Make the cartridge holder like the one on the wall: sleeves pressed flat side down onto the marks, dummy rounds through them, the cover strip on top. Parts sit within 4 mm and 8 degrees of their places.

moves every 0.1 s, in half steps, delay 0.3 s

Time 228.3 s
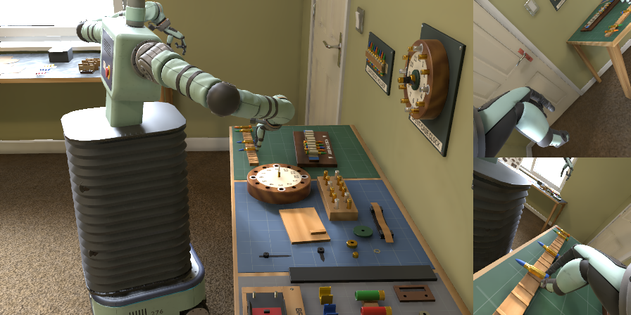C524 R519676661475597496483500599002t512528605i513549606m505537558e494609587 L435634817500600501400500496026t513488604i513434605m505464562e342608807

R515482512498430499500
R517486513500430500500
R519488514500430500500
R519490514498430499500
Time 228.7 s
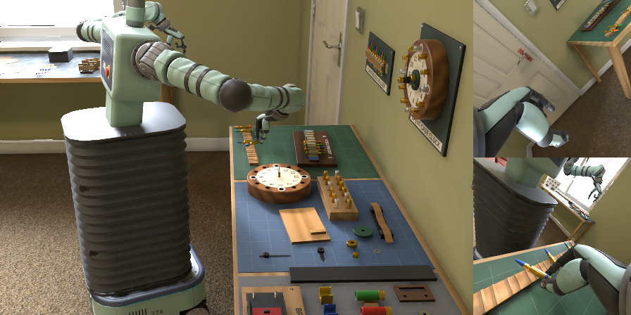C524 R522671663479597485443500582002t512528605i513549606m505537558e501610595 L435634817500600501400500496026t513488604i513434605m505464562e342608807

R519492514498430499500
R519494514500430500500
R519494514501430498500
R519496514501430498500
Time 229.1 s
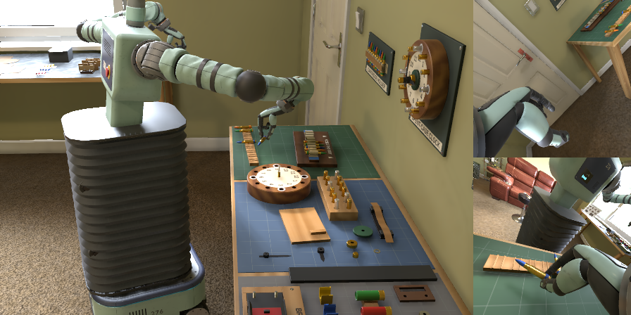C524 R526669665489597477409500541002t512528605i513549606m505537558e512608611 L435634817500600501400500496026t513488604i513434605m505464562e342609807

R520498512500430500500
R520498512499430498500
R518496509501430498500
R518496509500430500500
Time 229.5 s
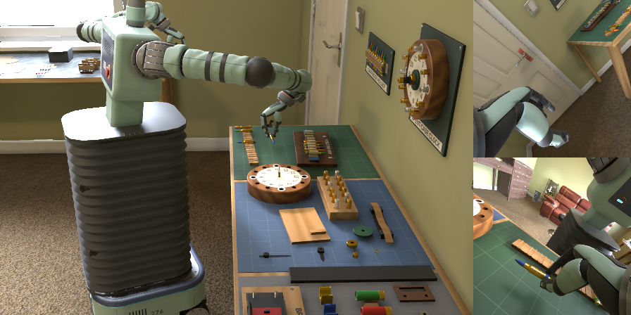C524 R532669669503597475401500488002t512528605i513549606m505537558e518603626 L435635817500600500400500496026t513488604i513434605m505464562e342609807

R520498510500430500500
R520500510500430500500
R520500510500430500500
R520502510501430498500
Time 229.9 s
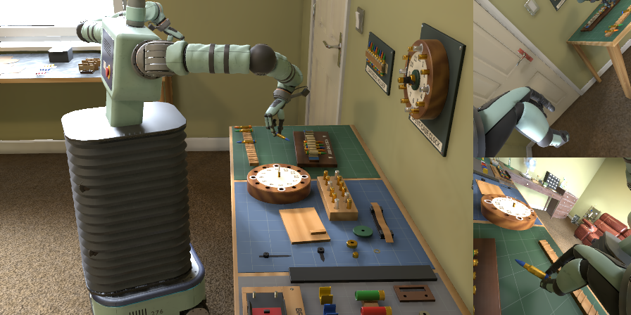C524 R537669671516597479421500439002t512528605i513549606m505537558e520596637 L435635817500600500400500496026t513488604i513434605m505464562e342609807

R519504507501432498500t502506499m500500499
R515508504500436500500
R512512503500446500500
R508508502502468499500
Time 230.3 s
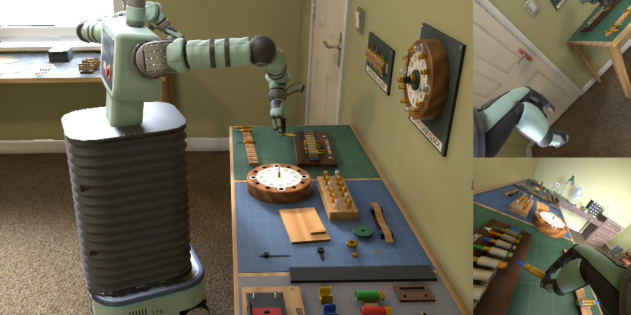C524 R542670674524597491464500407002t512528605i513549606m505537558e520590643 L435635817500600500400500496026t513488604i513434605m505464562e342609807

hold
R499498498500500500500
hold
hold
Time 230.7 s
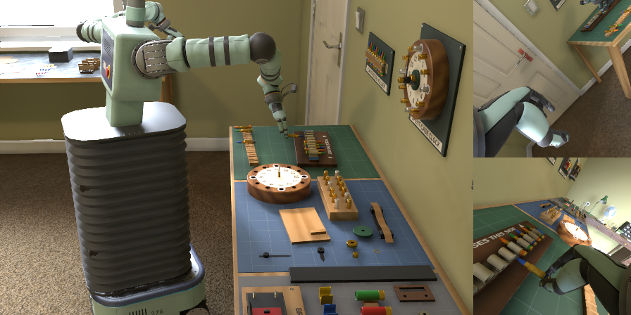C524 R545672676526597499497500400002t513528605i513549606m505537557e520588642 L435635817500600500400500496026t513488604i513434605m505464562e342609807

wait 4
R499496496
hold
hold
hold
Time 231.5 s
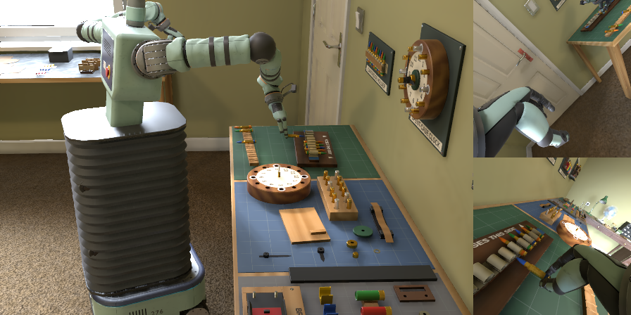C524 R544672676526597499496500400002t513528605i513549606m505537557e520588642 L435635817500600500400500496026t513488604i513434605m505464562e342609807

R502506492499496502500t500506498
R505512489499492502500
R510510492
R516506496
R519504497501500498500
